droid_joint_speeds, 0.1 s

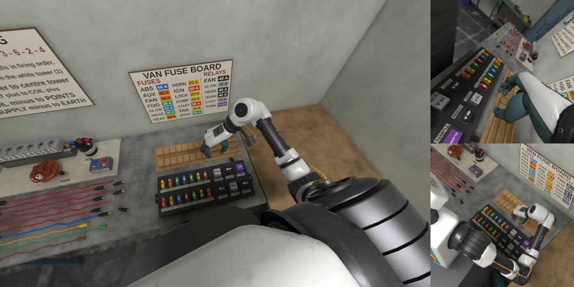R joints 9 30 99 -114 94 114, 376 -184 146, 0 0 -100, 21 98 0, 34, tips 15 22 124, 24 71 125, 6 72 125, -10 40 66, -22 39 59. Torso joints 448. Base. Head -25 55. Camera 57 -35 720, 52 -24 -82, -42 -91 0

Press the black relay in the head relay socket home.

[0.24, -0.20, -0.16, -0.19, 0.14, -0.02, 0.64, 0.000, 0.000, 0.000, 0.000, 0.000, 0.000, 0.000, 0.000, 0.000, 0.000, 0.000, 0.000, 0.000, 0.000, 0.000, 0.000, 0.000, 0.000, 0.00, 0.00, 0.00]
